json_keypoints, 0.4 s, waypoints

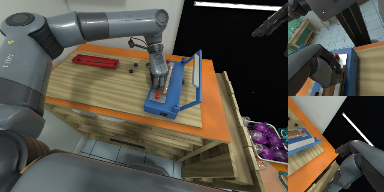R 523 -303 320, 0 0 -100, 97 26 0, 96, tips 17 -13 122, 29 106 123, 6 107 125, -18 107 121. L 478 34 112, 0 -1 -100, 87 50 0, 15, tips 17 -31 124, 25 -63 125, 6 -62 124, -14 -43 56. Base. Camera 124 14 481, 59 12 -80, 19 -98 0
{"right": {"points": [523.2, -302.7, 439.9, 466.8, -318.2, 320.1, 578.9, -288.3, 319.7], "thumb": [16.9, -12.8, 121.9], "index": [29.1, 106.0, 123.5], "middle": [5.6, 107.0, 124.6], "ring": [-18.0, 106.9, 121.1]}, "left": {"points": [477.2, 34.6, 231.7, 493.0, 42.4, 111.7, 462.6, 24.8, 111.7], "thumb": [17.1, -30.6, 123.5], "index": [24.9, -62.9, 124.9], "middle": [5.6, -61.6, 124.0], "ring": [-13.6, -43.1, 56.0]}, "base": [0.0, 0.0, 0.000]}

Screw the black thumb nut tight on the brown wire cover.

{"right": {"points": [522.6, -302.6, 440.2, 466.2, -318.1, 320.4, 578.3, -288.1, 320.1], "thumb": [16.8, -12.7, 121.9], "index": [29.1, 105.9, 123.5], "ring": [-18.0, 106.8, 121.1]}, "left": {"points": [478.1, 33.5, 232.4, 488.7, 34.2, 112.5, 468.3, 32.6, 112.4], "thumb": [18.9, -50.5, 117.1], "index": [23.9, -51.4, 121.7], "middle": [5.6, -54.9, 121.3], "ring": [-13.4, -42.6, 56.4]}}
